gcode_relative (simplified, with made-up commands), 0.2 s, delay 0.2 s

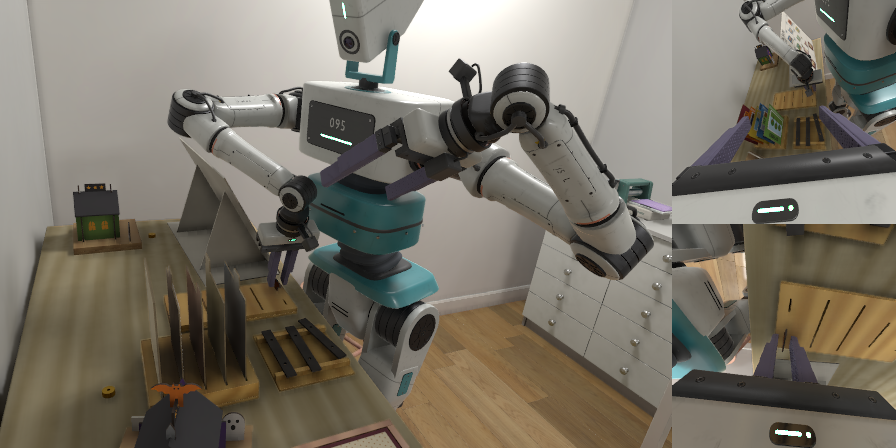R 226 -70 864, -10 -33 -94, 96 -29 0, 22. L 323 258 1204, 9 -79 -61, -96 9 -26, 128. Base. Camera 830 729 1398, -65 -67 -36, -74 67 10

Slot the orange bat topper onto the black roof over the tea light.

T1 G91 G1 X0.1 Y-0.1 Z-0.4 A0.0 B0.0 C0.0 S0.0
